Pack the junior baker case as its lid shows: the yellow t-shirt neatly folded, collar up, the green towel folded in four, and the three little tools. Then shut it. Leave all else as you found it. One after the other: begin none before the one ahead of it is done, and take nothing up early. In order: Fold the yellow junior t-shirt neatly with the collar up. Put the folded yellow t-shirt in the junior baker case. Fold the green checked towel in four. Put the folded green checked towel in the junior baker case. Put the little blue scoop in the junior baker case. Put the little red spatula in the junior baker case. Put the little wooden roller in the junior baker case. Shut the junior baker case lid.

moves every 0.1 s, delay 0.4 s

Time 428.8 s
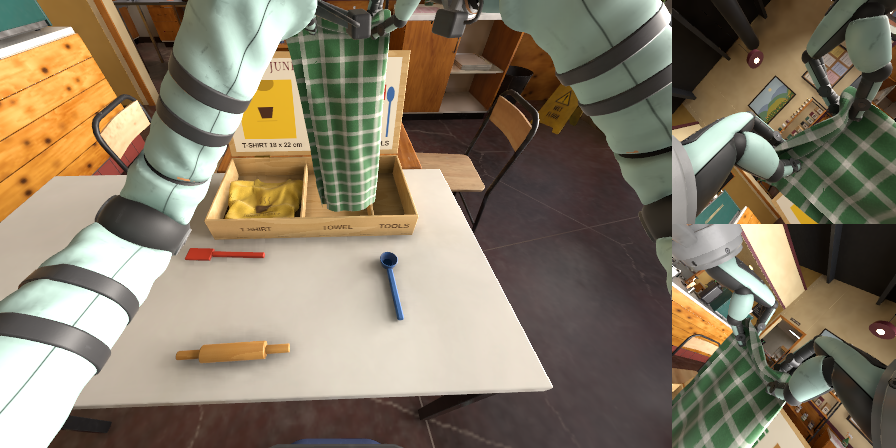C548 R513519362455572553454431556000t515527604i521539605m503539605e594546293 L492518362503569572497572431000t513474604i519463604m504463604e442559299 E500536

hold
hold
hold
hold
hold
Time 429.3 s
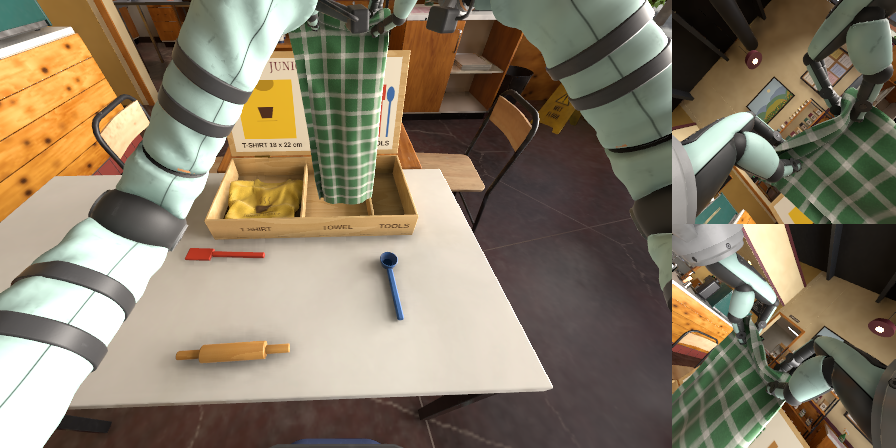C548 R514520366457573553454432557000t515527604i521540605m503539605e593545294 L492518366504569572496572431000t513474604i519463604m504463604e442557299 E500536

hold
R501499499
R501505500e499508503 L498504500499500500500e508513501
R501515501499500500500e500518506 L498515501e521532503
R501524503e501526509 L498524503e529545504
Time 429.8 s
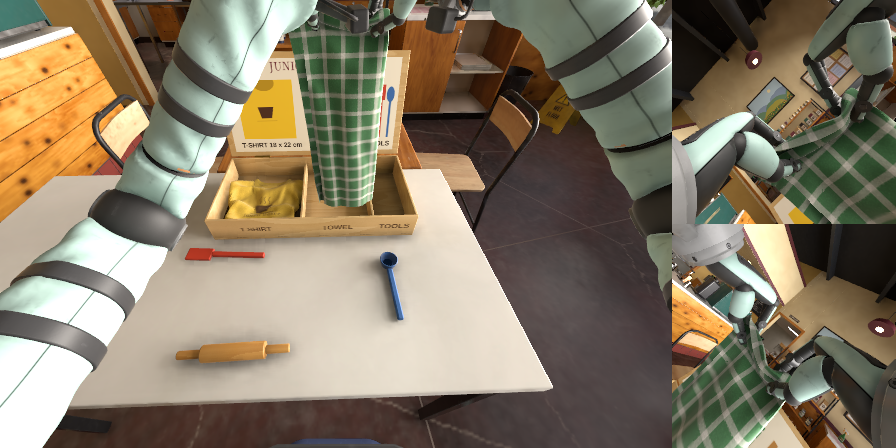C548 R514520366457573553454432557000t515527604i521540605m503539605e592545294 L492518366504569572496572431000t513474604i519463604m504463604e442557299 E500536

R501526502e502529509 L498525503e532546503
R501523499e503528508 L498523500e532542501
R501517496e503523508 L498516495e532535500
R501508494e502517508 L498507493e533526501
R500498493501500499500e500508506 L498498493e530513498
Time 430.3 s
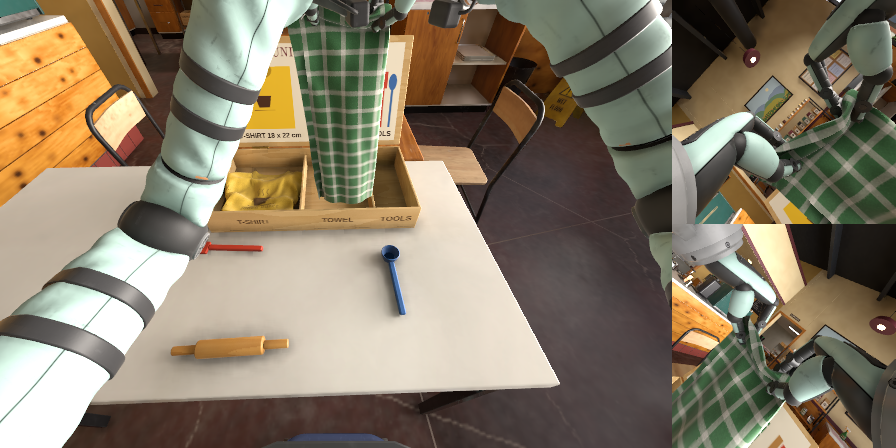C550 R514520364457573552454432557000t515527604i521540605m503539605e593546293 L492518364505570571496571430000t513474604i519463604m504463604e450563297 E500536

R500494495 Le517504497
L497495496
hold
hold
hold
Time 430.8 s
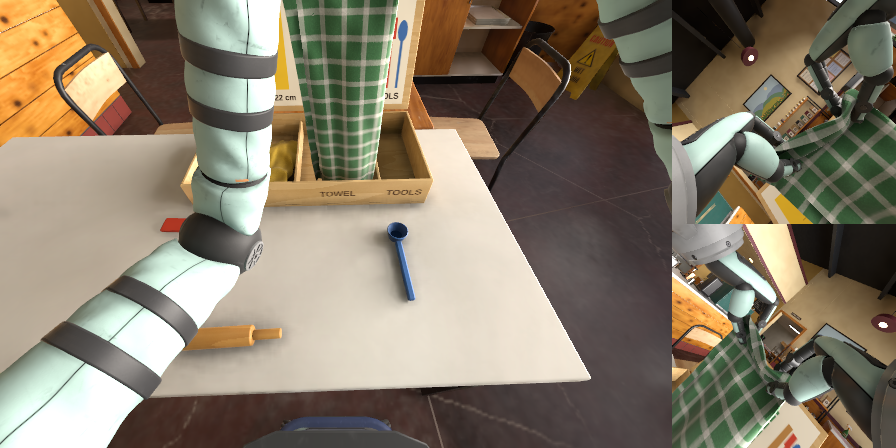C554 R514514354457573553454432557000t515527604i521540605m503539605e594542288 L492512355505570571496571430000t513474604i519463604m504463604e468565288 E500536

L498499500
hold
hold
hold
hold
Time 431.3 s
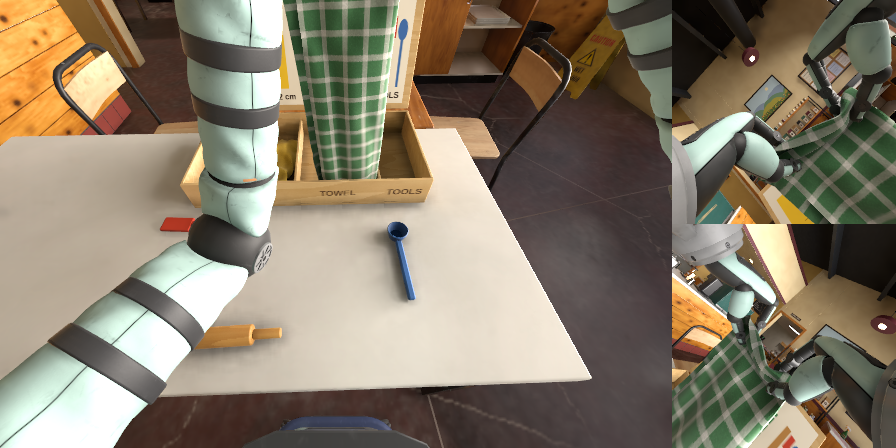C554 R514513354457573553454432557000t515527604i521540605m503539605e594541289 L492511354504570571496571430000t513474604i519463604m504463604e470565288 E500536

hold
hold
hold
hold
hold
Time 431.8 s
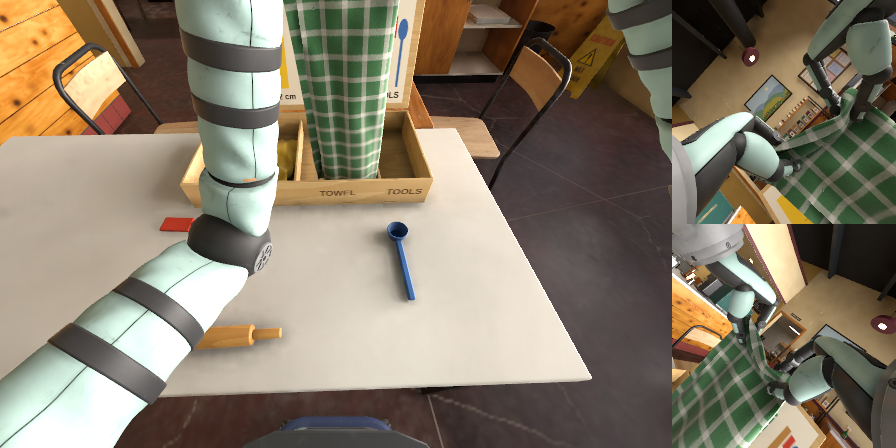C554 R514513354457573553454432557000t515527604i521540605m503539605e594541289 L492511354504570571496572430000t513474604i519463604m504463604e470565288 E500536

hold
hold
hold
hold
hold
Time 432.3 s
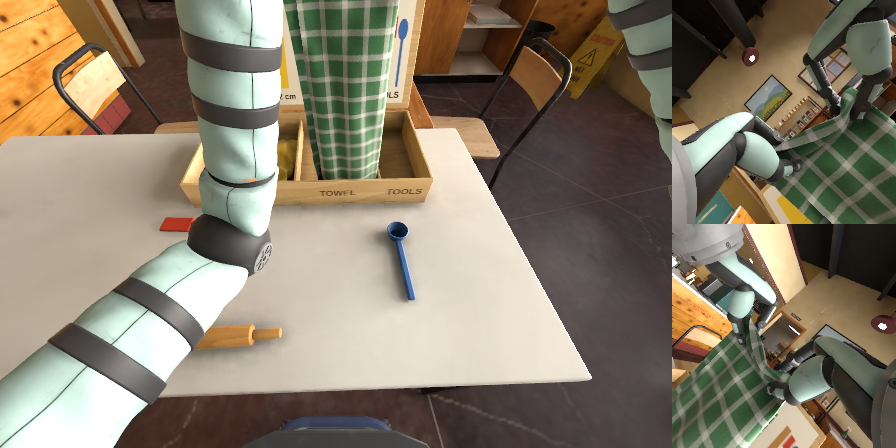C554 R514513354457573553454432557000t515527604i521540605m503539605e594541288 L492511354504570571496571430000t513474604i519463604m504463604e470565288 E500536

hold
hold
hold
hold
hold
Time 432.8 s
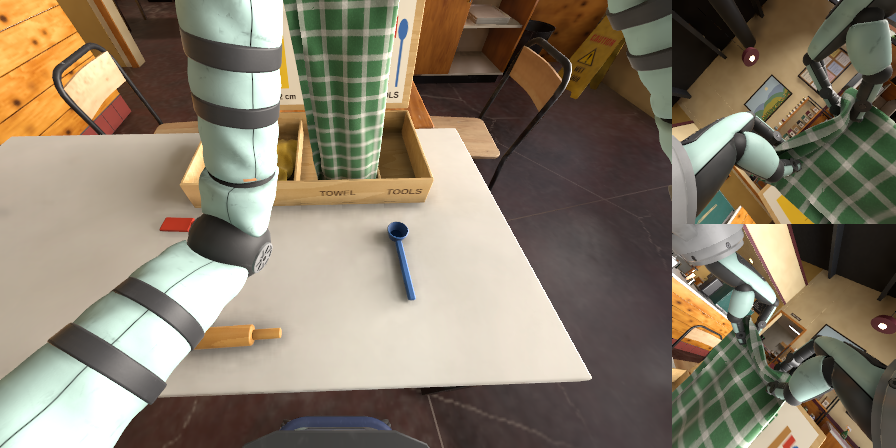C554 R514513354457573553454432557000t515527604i521540605m503539605e594541288 L492511354504570571496571430000t513474604i519463604m504463604e470565288 E500536

hold
hold
R498500498 L495499498
R495502497 L493500497501500501500e490504502
R493503497 L492500497e486504504
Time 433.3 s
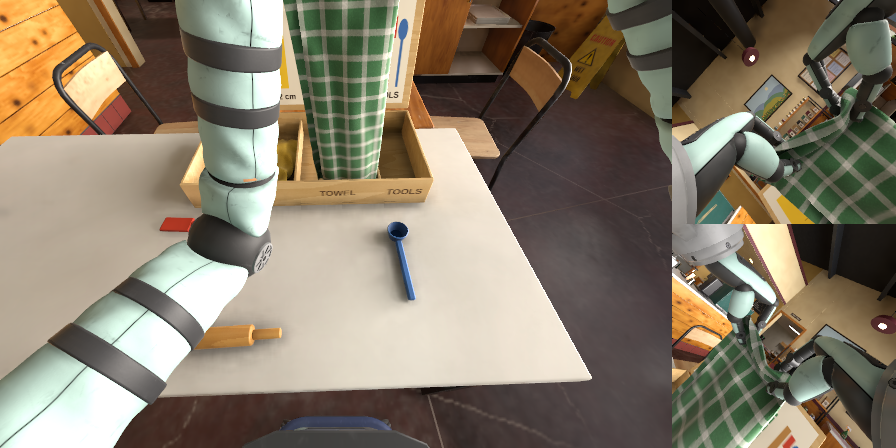C554 R514513354457573553454432557000t515527604i521540605m503539605e594541288 L492511354504570571496571430000t513474604i519463604m504463604e470565288 E500536

R493503497 L491501497e487503504
R494503498 L492502498e488504503
R494503498 L493502498e488503502
R495504498 L494502498e488504502
R496505498 L495503498e488504502
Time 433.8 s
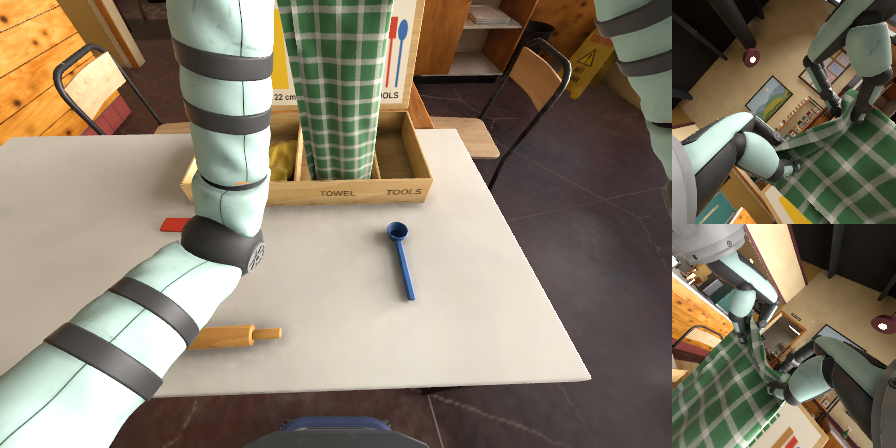C554 R512515353457573553454432557000t515527604i521540605m503539605e594542289 L490512354504569572496572431000t513474604i519463604m504463604e467566289 E500536

R497506500 L496505499e488505502
R498507501 L496505501e487504502
R499508503 L497506503e486504502
R499508505 L498507506e485504502
R499508507 L498508507e485503502
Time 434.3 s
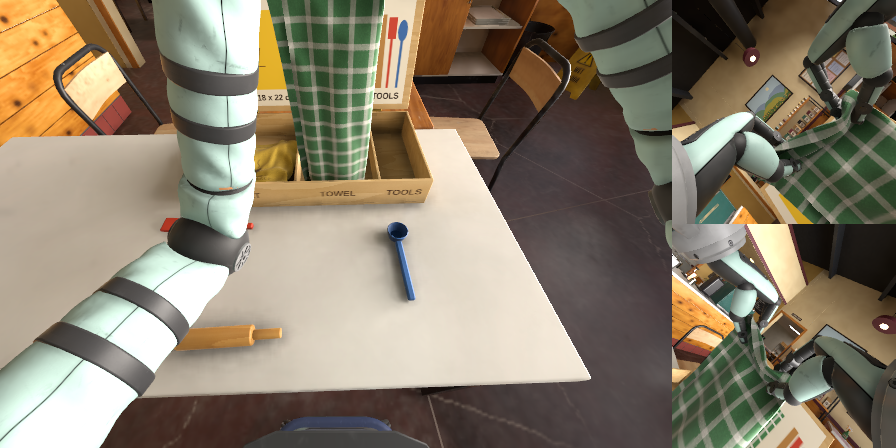C554 R509518353457573553454432557000t515527604i521540605m503539605e592544290 L488515354504569572496572431000t513474604i519463604m504463604e462568290 E500536

R500508509 L498507508e484502502
R500508510 L499507510e483500503
R500508511 L499507511e485500502
R501507513 L498507512
R501507513 L498507513
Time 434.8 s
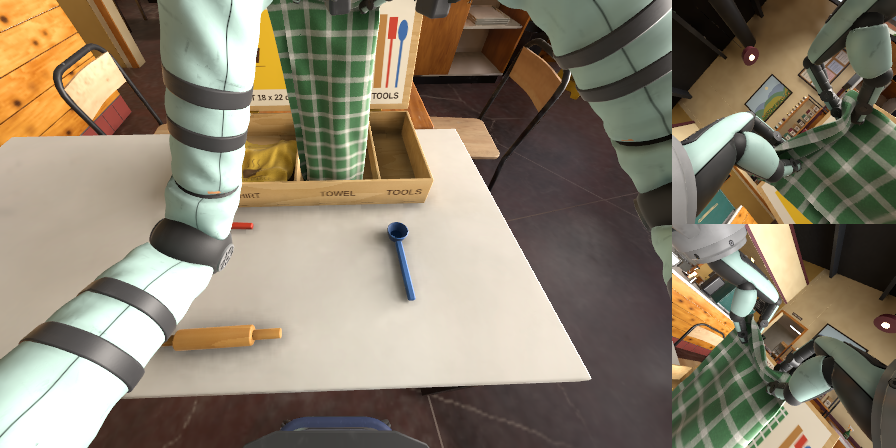C554 R509522357457573553454432557000t515527604i521539605m503539605e592546290 L488520357504569572496572431000t513474604i519463604m504463604e455570290 E500536

R501509513 L499508513
R501510513 L499508513e498504499
R501511512501500500500 L499509513e498505499
R501511512 L499510513501501500500
R501511513501501501500 L499511512502501499500
